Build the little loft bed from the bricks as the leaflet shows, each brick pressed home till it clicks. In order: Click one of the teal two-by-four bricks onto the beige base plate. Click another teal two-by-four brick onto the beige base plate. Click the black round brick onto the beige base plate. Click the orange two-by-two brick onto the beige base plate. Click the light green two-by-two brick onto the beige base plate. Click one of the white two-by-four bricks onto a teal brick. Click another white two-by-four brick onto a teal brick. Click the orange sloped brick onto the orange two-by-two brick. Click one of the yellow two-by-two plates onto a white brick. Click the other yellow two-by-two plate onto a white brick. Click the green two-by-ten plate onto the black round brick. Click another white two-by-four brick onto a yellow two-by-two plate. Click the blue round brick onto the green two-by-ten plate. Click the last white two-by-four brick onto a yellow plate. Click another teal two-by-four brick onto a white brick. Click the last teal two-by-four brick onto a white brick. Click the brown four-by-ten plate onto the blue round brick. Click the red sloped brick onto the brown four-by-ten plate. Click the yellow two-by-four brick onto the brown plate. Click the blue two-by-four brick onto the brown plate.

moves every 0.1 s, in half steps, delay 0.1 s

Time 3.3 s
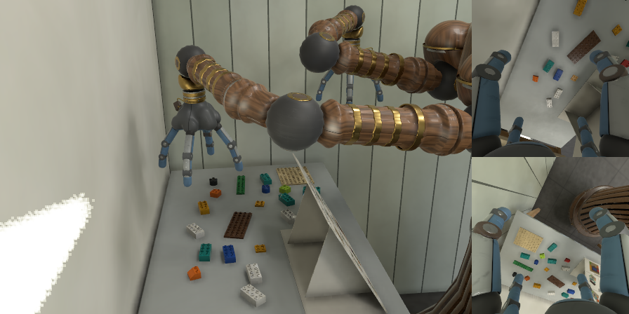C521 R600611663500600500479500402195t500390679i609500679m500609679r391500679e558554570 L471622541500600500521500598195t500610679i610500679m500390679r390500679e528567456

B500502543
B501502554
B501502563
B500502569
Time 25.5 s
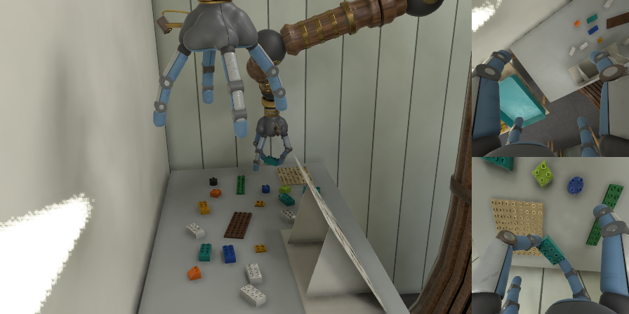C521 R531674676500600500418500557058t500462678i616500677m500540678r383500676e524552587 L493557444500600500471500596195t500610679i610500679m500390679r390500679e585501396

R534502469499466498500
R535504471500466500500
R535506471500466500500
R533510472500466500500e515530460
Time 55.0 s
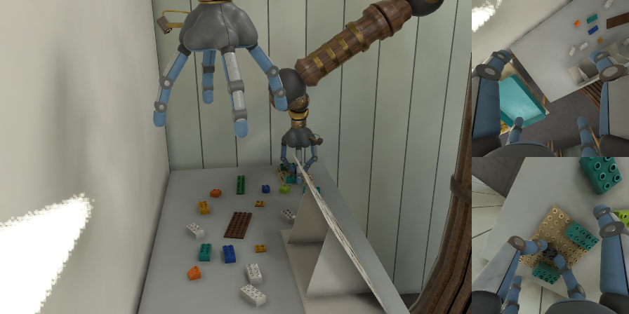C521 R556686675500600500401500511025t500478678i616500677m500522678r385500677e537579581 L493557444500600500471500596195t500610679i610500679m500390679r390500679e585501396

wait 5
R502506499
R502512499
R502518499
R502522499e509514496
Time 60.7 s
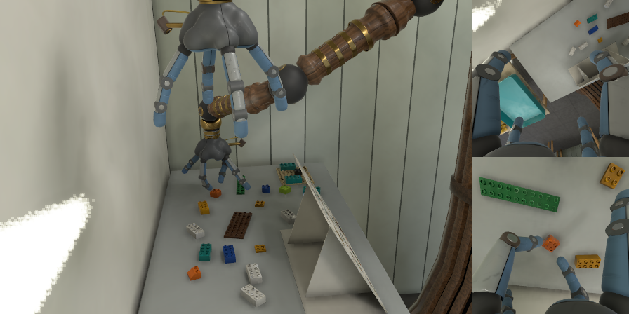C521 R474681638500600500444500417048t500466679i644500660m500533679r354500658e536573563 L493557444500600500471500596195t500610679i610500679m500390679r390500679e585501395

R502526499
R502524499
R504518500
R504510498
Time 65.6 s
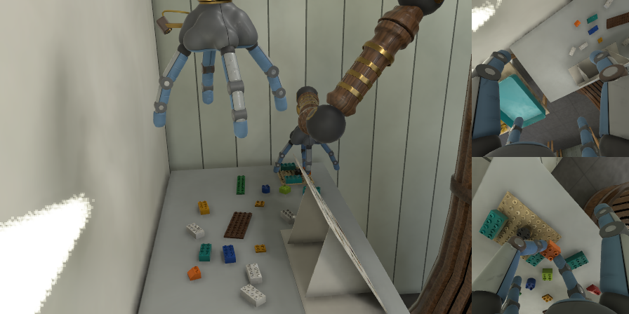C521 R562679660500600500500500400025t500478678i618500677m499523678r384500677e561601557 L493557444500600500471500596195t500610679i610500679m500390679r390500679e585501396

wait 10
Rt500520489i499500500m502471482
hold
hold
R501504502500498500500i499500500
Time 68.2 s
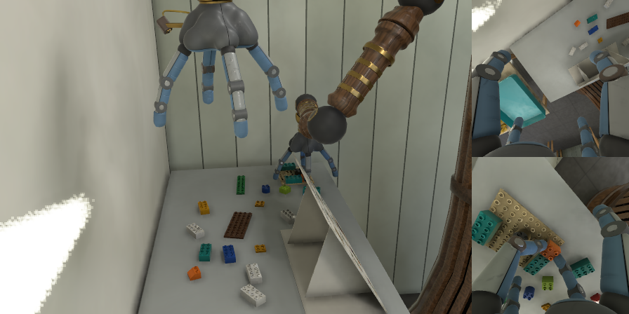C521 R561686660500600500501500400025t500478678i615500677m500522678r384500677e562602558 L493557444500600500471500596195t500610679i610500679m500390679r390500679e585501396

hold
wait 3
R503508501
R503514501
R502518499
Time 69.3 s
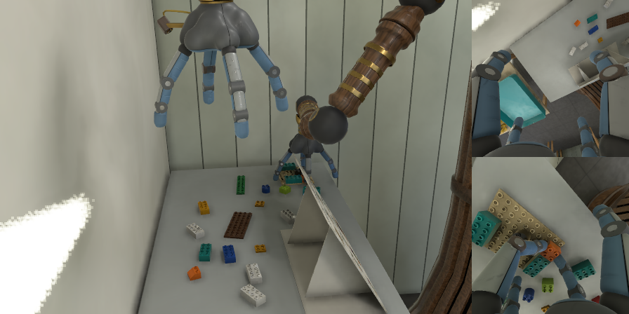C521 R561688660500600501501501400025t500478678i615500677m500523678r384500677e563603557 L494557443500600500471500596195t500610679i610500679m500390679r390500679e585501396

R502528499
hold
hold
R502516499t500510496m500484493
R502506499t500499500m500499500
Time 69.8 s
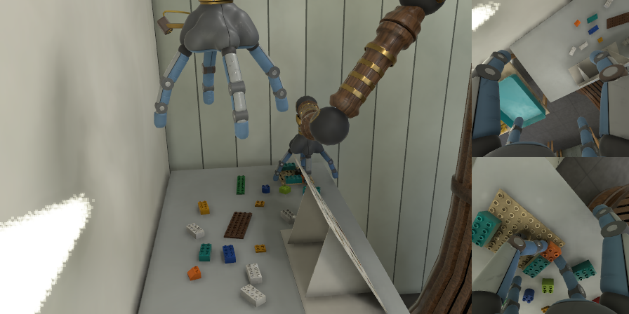C521 R561688660500600501501501400025t500478677i615500677m500523677r384500677e563603557 L493557443500600500471500596195t500610679i610500679m500390679r390500679e585502396

R502504499m500501500
R502502499t500499499m500501500
R502494499t500498500m500501500
R502486499t500498500m500502500
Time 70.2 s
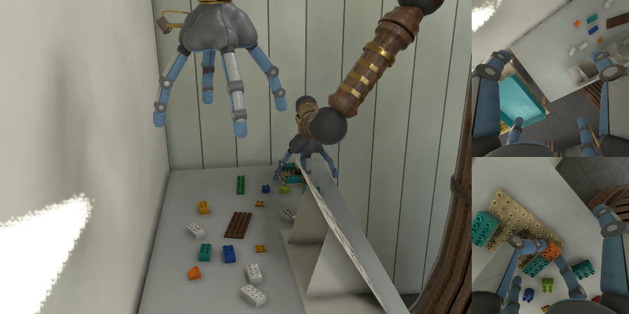C521 R561688660500600500501500400030t500476677i615500677m500525678r384500677e563603557 L493557444500600500471500596195t500610679i610500679m500390679r390500679e585502396

R502472499t500492501i513500494m500508500r488500494
R500462500t500492501i517500491r483500491e496492495
R499466498500504500500t500494501i517500490r483500490e493492494
R497476495500510500500i516500489m500503501r484500489
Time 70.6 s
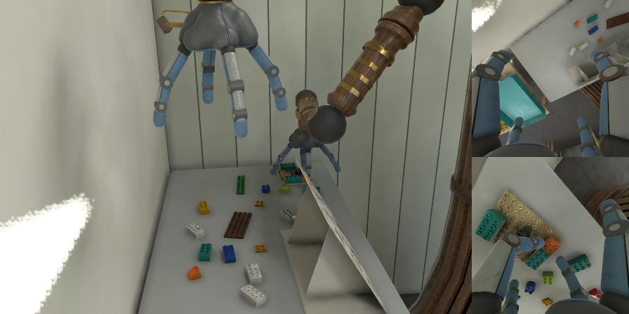C521 R561681660500600500501500400044t500468678i629500670m500532678r371500670e562602557 L493556444500600500471500596195t500610679i610500679m500390679r390500679e585501396

R488480488498518501500i514500490r486500490
R481480482500526500500t500499500i510500492r490500492
R477484478500534500500
R470488474500536500500i502500498r498500498
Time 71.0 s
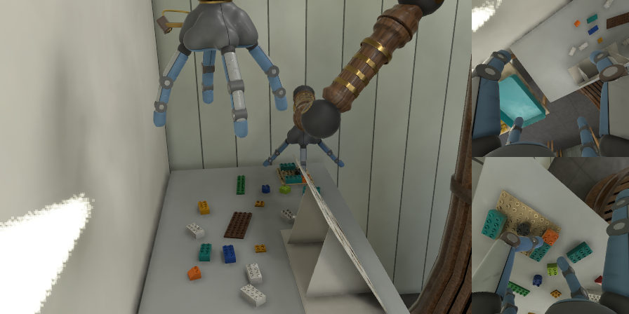C521 R557677657500600500484500401048t500467678i644500660m500534679r356500660e557597555 L493556444500600500471500596195t500610679i610500679m500390679r390500679e585501396

R467488471500536500500i503500497r496500497e472456473
R465490468500538500500e475456470
R464496466500538500500r498500498e476454471
R465500468500536500500e477454473
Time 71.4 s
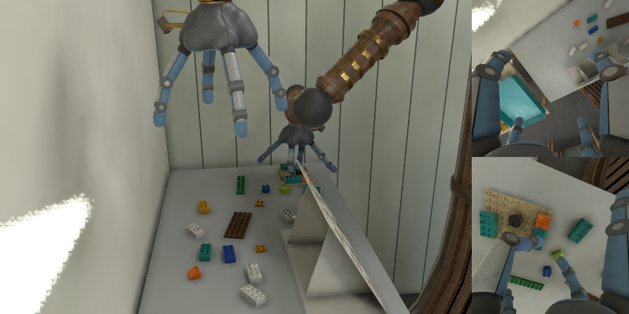C521 R550675650500600500456500410048t500466678i643500660m500534679r354500658e550587549 L493557444500600500471500596195t500610679i610500679m500390679r390500679e585501396

R466502469500536500500e478456477
R470504472500536500500e480460481
R473508475500534500500e484466485
R477510480500530500500
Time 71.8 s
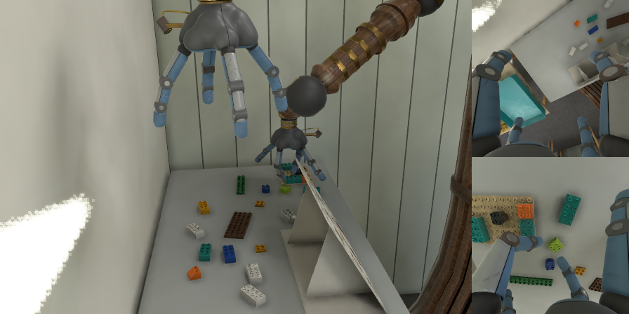C521 R542676643500600501433500426048t500466678i643500660m500534679r354500657e545577544 L493557444500600500471500596195t500610679i610500679m500390679r390500679e585501396

R487510486500520500500
R494510492500510500500
R497508497500504500500
R500506500500502500500
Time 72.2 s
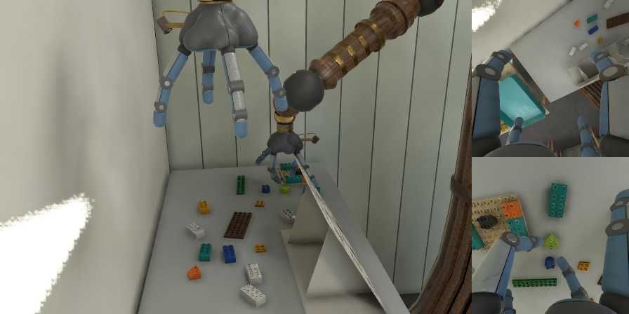C521 R539678641500600501423500436048t500466678i643500660m500534679r354500657e544573543 L493557444500600500471500596195t500610679i610500679m500390679r390500679e585501396

R503504501
R502504499
hold
hold
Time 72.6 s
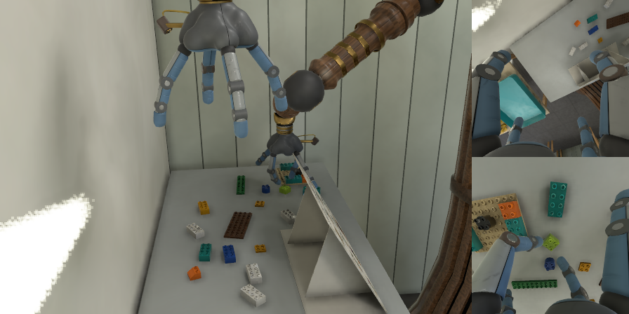C521 R539679641500600501423501436048t500466678i643500660m500534679r354500657e544573543 L493557444500600500471500596195t500610679i610500679m500390679r390500679e585501396

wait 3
R503504501500502500500
R503510501
R502518499
R502524499
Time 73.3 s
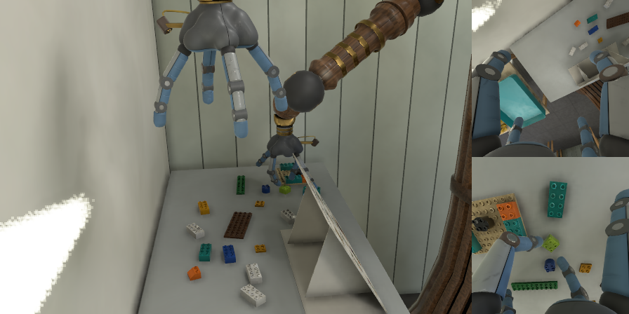C521 R539681641500600501423501437048t500466678i643500660m500534679r354500657e544574543 L493557444500600500471500596195t500610679i610500679m500390679r390500679e585501396

R503524501
R503522501
R502518499
R500512500
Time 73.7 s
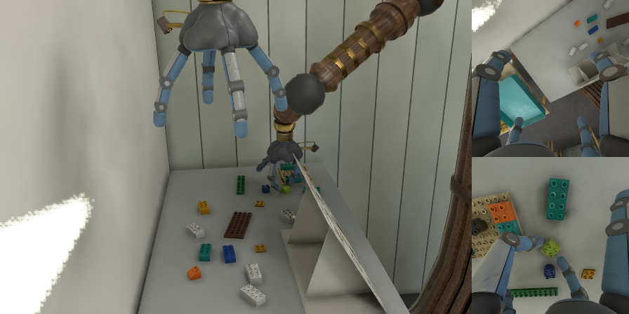C521 R539687640500600501423501437048t500466678i643500660m500534679r354500657e544576545 L493557444500600500471500596195t500610679i610500679m500390679r390500679e585501396

hold
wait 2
R503500501t500504500i503500497m500495500
hold
Rt500504501m500495500
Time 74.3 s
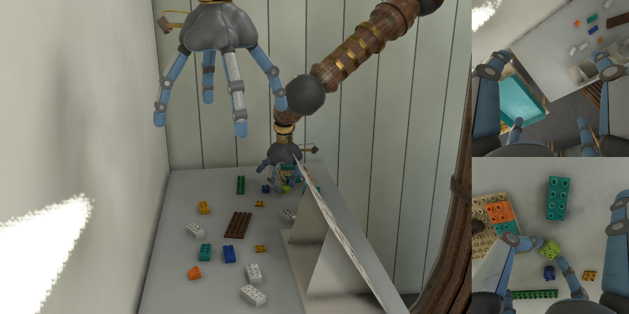C521 R539688640500600501423501437046t500467678i643500660m500533679r354500657e545577545 L493557444500600500471500596195t500610679i610500679m500390679r390500679e585501396

R502500499t500504501i503500497m500495500
Rt500505500m500495500
Rt500506500m500494500
Rt500506500m500494500
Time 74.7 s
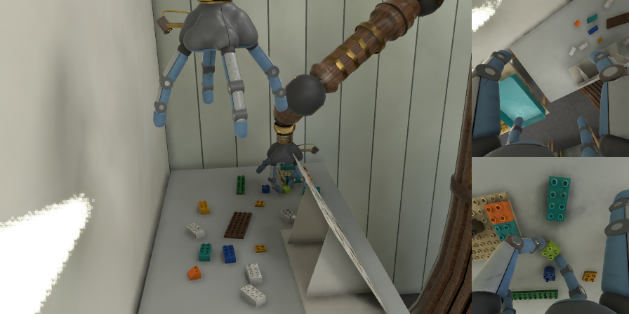C521 R539688640500600501423501437034t500473679i642500661m500527679r354500657e545577545 L493557444500600500471500596195t500610679i610500679m500390679r390500679e585501396

Rt500503500m500497500
Rt500507496i502500498m500488494r503500502
Rt500515491i499500501m500477486r507500506
R501492502t500521487i495500504m500469480r508500506
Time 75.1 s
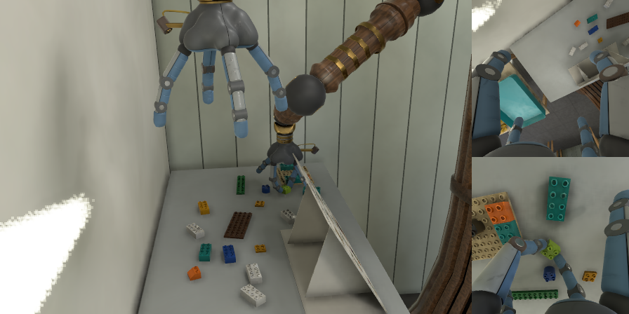C521 R539688640500600501423501437028t500477680i642500661m500524680r355500658e545577545 L493557444500600500471500596195t500610679i610500679m500390679r390500679e585501396

R501482502t500520488i493500505m501471481r508500506
R502470499t500521488i492500506m501470481r508500506e497490493
R503464501t500520488i492500506r508500505e497488493
R503468503i492500505r508500505e497490497
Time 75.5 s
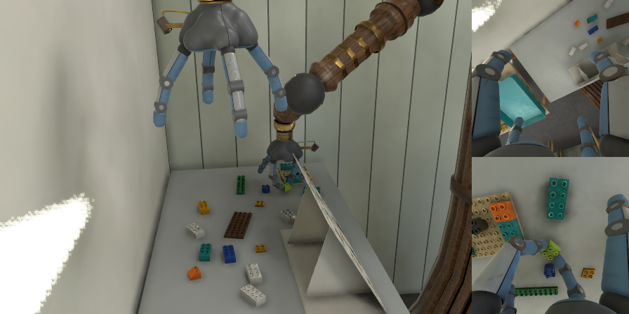C521 R539684640500600501423501437025t500478678i634500667m499522679r365500666e544575544 L493557444500600500471500596195t500610679i610500679m500390679r390500679e585501396

R507474510500496500500i496500503r508500505
R510474526498486501500i498500501r508500505
R516470545498478501500i498500501r509500505
R525472563500470500500i500500499r509500504
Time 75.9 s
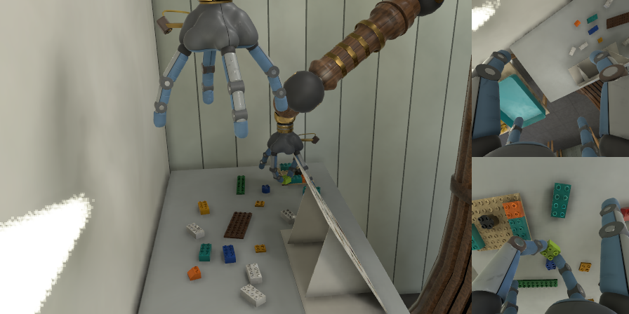C521 R540678643500600501426500433025t500478678i629500671m499522679r375500672e543574545 L493557443500600500471500596195t500610679i610500679m500390679r390500679e585501396

R528474575500466500500
R532482580500464500500r504500502e505544564
R535488581500464500500e511548567
R537496580500464500500
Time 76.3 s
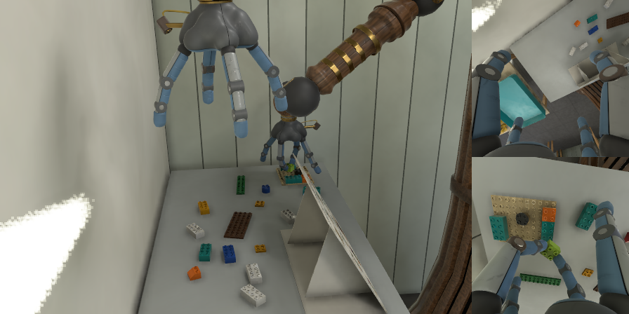C521 R545673659500600500445500417025t500478678i623500675m499522679r383500676e543582557 L493557444500600500471500596195t500610679i610500679m500390679r390500679e585501396

R538502577501464502500
R540508574501464502500
R541512571501464502500
R542516567501464502500
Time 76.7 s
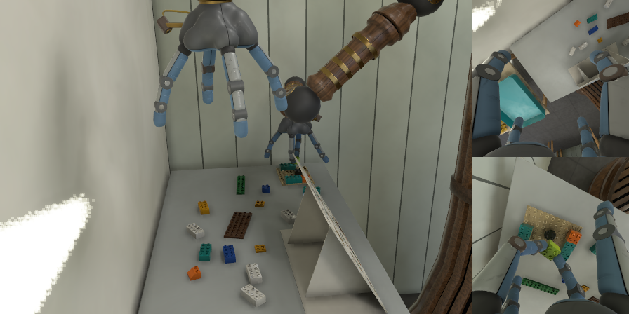C521 R553673676500600500470500405025t500478678i623500675m499522679r384500677e547592573 L493557444500600500471500596195t500610679i610500679m500390679r390500679e585501396

R538516564501466502500e534540555
R531518549503472501500
R523518536503480501500
R514514520501488502500
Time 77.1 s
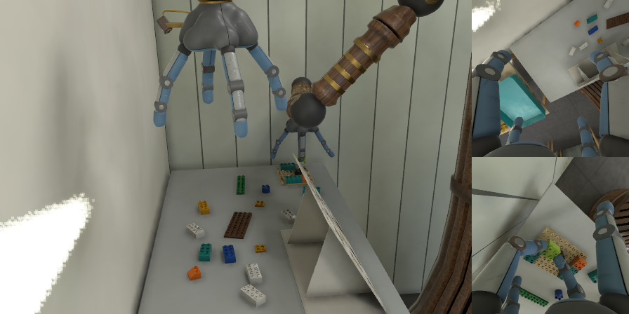C521 R561677690500600499496499400025t500478678i623500675m499522679r384500677e554600587 L493556444500600500471500596195t500610679i610500679m500390679r390500679e585501396

R506510508
R503512501
R501518497
R504516498
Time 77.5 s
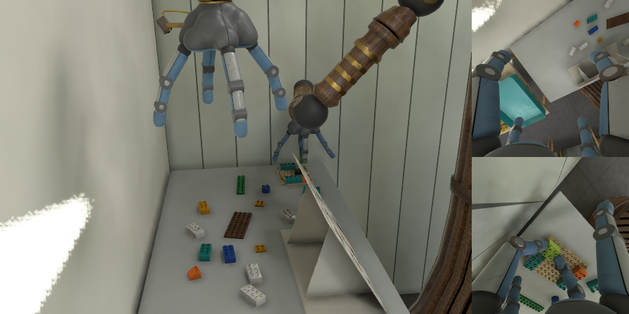C521 R563681693500600499501499400025t500478678i623500675m499522679r384500677e555602590 L493557444500600500471500596195t500610679i610500679m500390679r390500679e585501396

R504512498
R502508499
hold
hold
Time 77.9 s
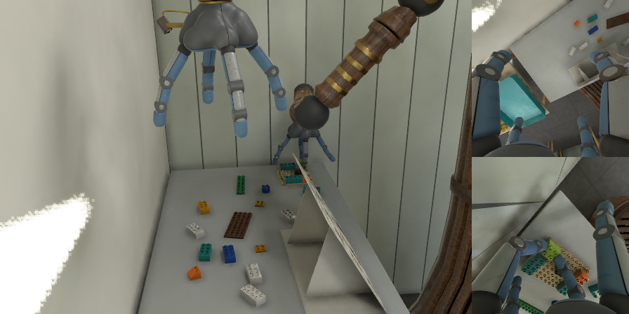C521 R563684692500600500501500400025t500478678i623500675m499522679r384500677e556602590 L493557444500600500471500596195t500610679i610500679m500390679r390500679e585501396

hold
Ri506500496m502470481
hold
hold
hold
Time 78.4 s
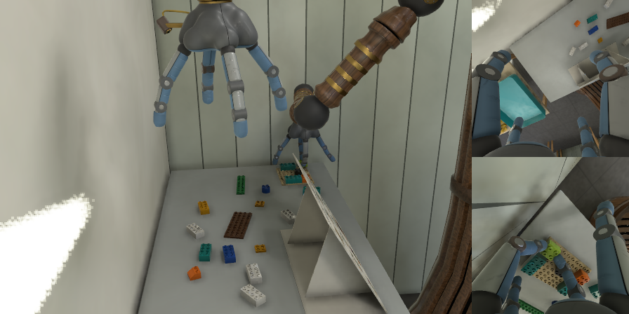C521 R563684692500600500501500400025t500478678i623500675m500522679r384500677e556602590 L493557444500600500471500596195t500610679i610500679m500390679r390500679e585501396

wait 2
R502500499502500499500
R503504497
R503504497502500499500
R502504499
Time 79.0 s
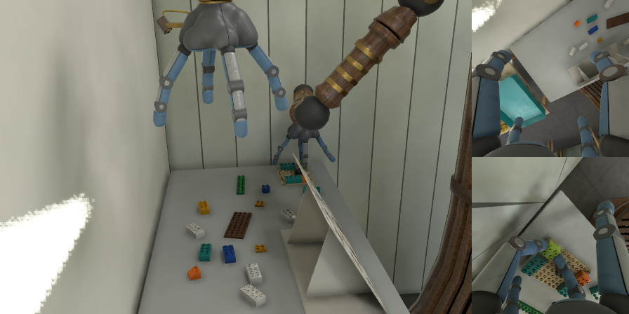C521 R563685692500600501501501400025t500478678i623500675m500522679r384500677e556603589 L493557444500600500471500596195t500610679i610500679m500390679r390500679e585501396

R502504499
R502504499
R502502499
R502502499
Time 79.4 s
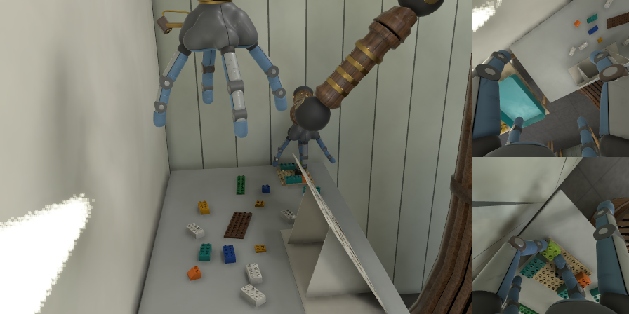C521 R563686692500600501501501400025t500478678i623500675m500522678r384500677e557603589 L493557444500600500471500596195t500610679i610500679m500390679r390500679e585501396

hold
hold
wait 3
R503508501
R503512501
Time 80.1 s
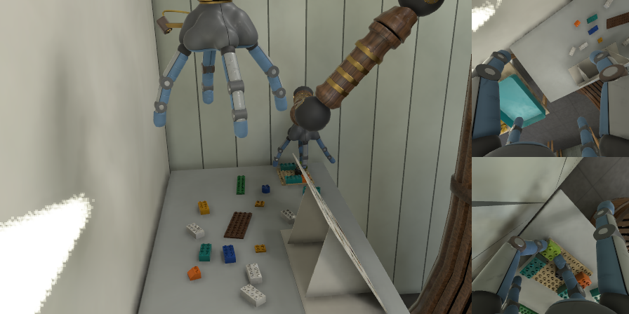C521 R563686692500600501501501400025t500478678i623500675m500522678r384500677e557603589 L493557444500600500471500596195t500610679i610500679m500390679r390500679e585501396

R502516499
R502520499
R502524499
R502526499
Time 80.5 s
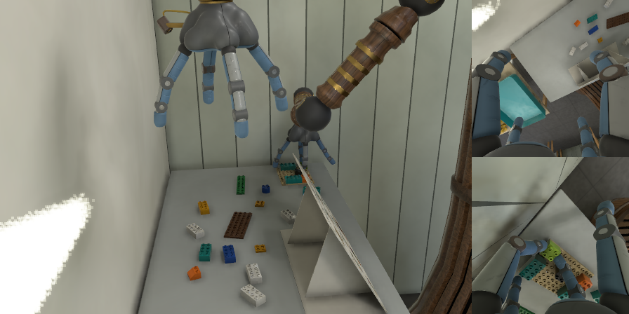C521 R563687692500600501501501400025t500478678i623500675m500522678r384500677e557603589 L493557443500600500471500596195t500610679i610500679m500390679r390500679e585501396

R502526499m500470483
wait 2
R503514501t500510495i503500498m500485493
R503504501t500499500i501500500m500499500
R503504501m500501500
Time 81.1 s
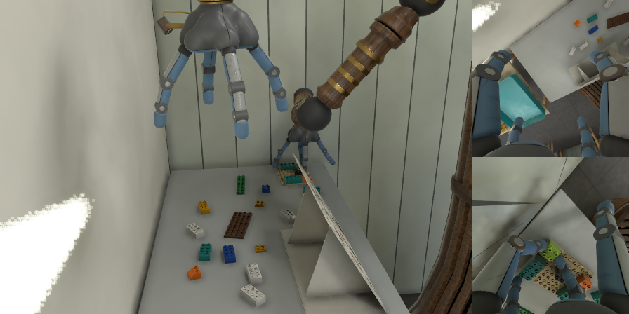C521 R563687692500600502501502400025t500477678i623500675m500522677r384500677e557603589 L493557443500600500471500596195t500610679i610500679m500390679r390500679e585502396

R503502501t500499500m500501500
R503492501t500499500m500501500
R502480499t500498500m500502500r498500499e499498498
R502470499t500492500i511500492m500508500r485500492e497496497
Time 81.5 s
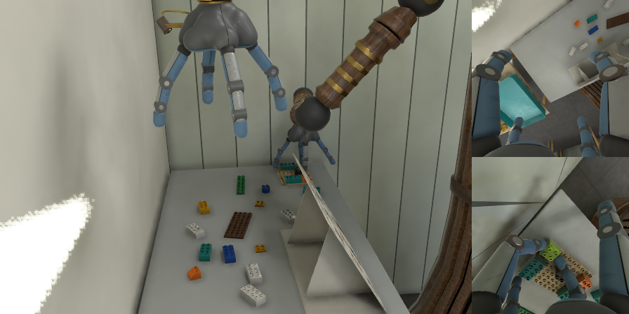C521 R563687692500600501501501400030t500475678i624500674m500525678r384500677e557603589 L493557444500600500471500596195t500610679i610500679m500390679r390500679e585502396

R503466497i516500488m500508501r483500491e492492497
R500470491498500501500i516500488r483500490e492492493
R495476480498498501500i512500491r485500489
R482480447498492501500i508500494r487500490
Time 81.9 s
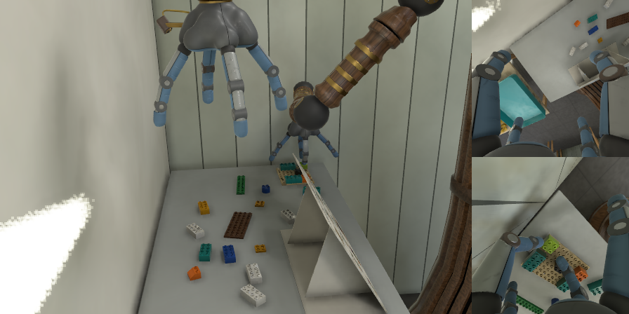C521 R563681692500600501501501400045t500467678i638500664m500532678r368500668e556602588 L493556444500600500471500596195t500610679i610500679m500390679r390500679e585501396

R468480411500490500500
R454484389500490500500
R447490379500492500500i501500499r498500498e506482383
R441490375e508472384
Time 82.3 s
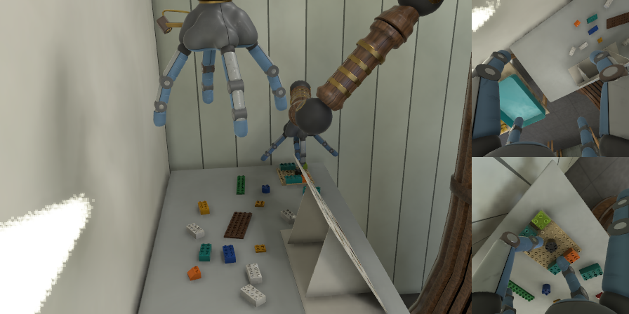C521 R555677675499600501507501400046t500467678i645500659m500532679r355500659e555600571 L493556444500600500471500596195t500610679i610500679m500390679r390500679e585501396

R434488376497502499500e504460388
R429484379497508499500e498448395
R426482382497514499500e499442402
R422476384497518499500i502500498e499434408
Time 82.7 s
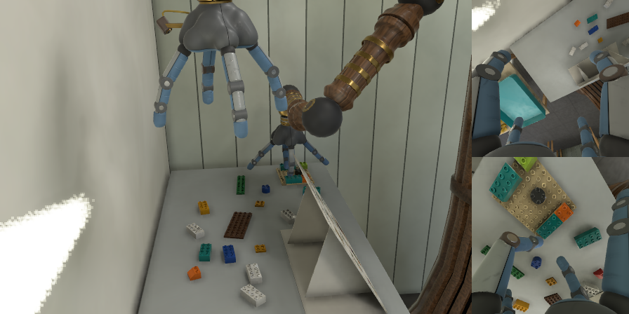C521 R541674648499600501506501400046t500467678i645500659m500532679r354500657e557592545 L493557444500600500471500596195t500610679i610500679m500390679r390500679e585501396

R424474383497520499500e500432414
R424474383498522501500e504430419
R425474385500524500500e510430425
R429474383500524500500e512432431
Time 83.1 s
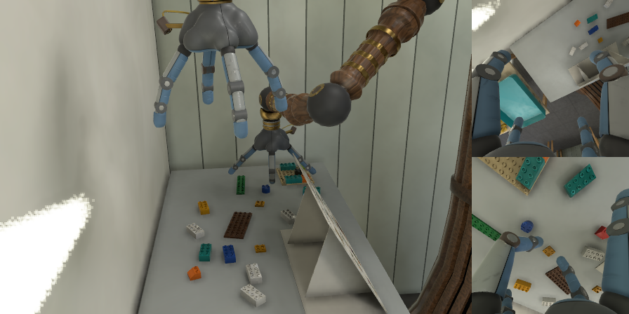C521 R524669622500600501490500400046t500467678i644500659m500532679r354500657e558577526 L493557443500600500471500596195t500610679i610500679m500390679r390500679e585501396

R433478379498526501500e516436435
R439480376498526501500e522440442
R444484374500526500500e526444446
R453488370500526500500e531450448
